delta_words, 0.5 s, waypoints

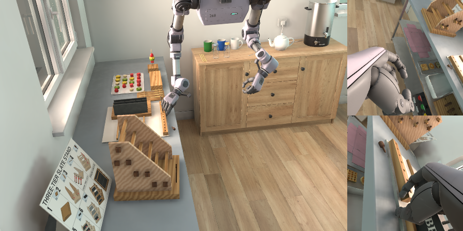R -105 1061 1876, -42 90 -13, -38 -30 -87, 10, tips 15 28 125, 22 62 125, 5 43 74, -11 40 66, -27 38 60. L 366 887 1814, -78 56 29, 5 -40 91, 11, tips 15 -28 108, 22 -65 109, 5 -44 74, -11 -40 66, -27 -38 59. Base. Camera 1083, -3 50 87, 100 6 0

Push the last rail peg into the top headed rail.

R left 9 up 17 tipaway 0 open 3t500500500i501506501m500500500r500500500l500500499 L left 1 tipaway 0 close 1t500500500i499501500m500500500r500500499l500500499 B500500500
